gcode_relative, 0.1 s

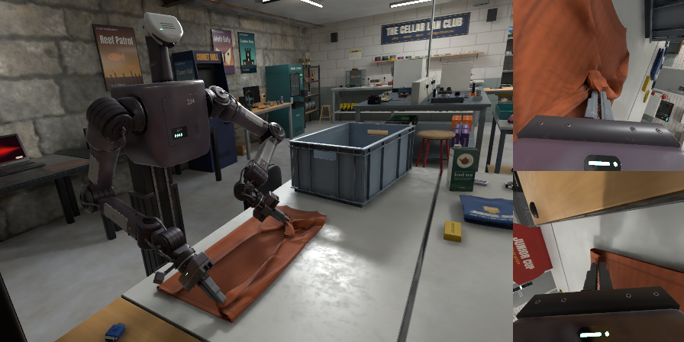R 437 -245 37, 77 3 -64, -64 -2 -77, 4. L 375 222 42, 62 43 -66, 56 34 75, 4. Base. Camera 927 -718 589, -56 78 -30, 82 56 -8

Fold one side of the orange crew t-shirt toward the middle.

T1 G91 G1 X-0.3 Y0.3 Z0.2 A0.0 B0.0 C0.0 S18.8
T2 G91 G1 X0.4 Y0.1 Z0.1 A0.0 B-0.2 C0.2 S13.6
